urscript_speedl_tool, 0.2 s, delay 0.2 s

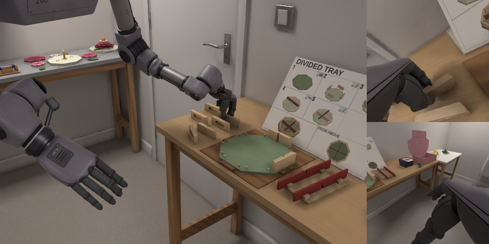R -185 430 615, 28 86 42, 82 0 -57, 96, tips 15 -12 123, 26 105 124, 5 106 125, -16 106 122, -40 102 103. L 169 583 1242, 0 100 0, -67 0 -75, 9, tips 14 -32 124, 21 -56 126, 5 -56 124, -11 -40 63, -27 -37 57. Base. Camera 610, -1 43 90, 100 1 0

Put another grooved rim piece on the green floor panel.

speedl(in_tool([0.000, 0.000, 0.000, 0.00, 0.00, 0.00]), a=5) # right
rq_move(0) # right
set_thumb([0.000, 0.000, 0.000]) # right
set_index([0.000, 0.000, 0.000]) # right
set_middle([0.000, 0.000, 0.000]) # right
set_ring([0.000, 0.000, 0.000]) # right
set_little([0.000, 0.000, 0.000]) # right
speedl(in_tool([0.041, 0.035, -0.116, 0.00, 0.01, 0.67]), a=5) # left
rq_move(255) # left
set_thumb([0.000, 0.000, 0.000]) # left
set_index([0.000, 0.000, 0.000]) # left
set_middle([0.000, 0.000, 0.000]) # left
set_ring([0.000, 0.000, -0.009]) # left
set_little([0.000, 0.000, -0.005]) # left
set_base([0.000, 0.000, 0.00])
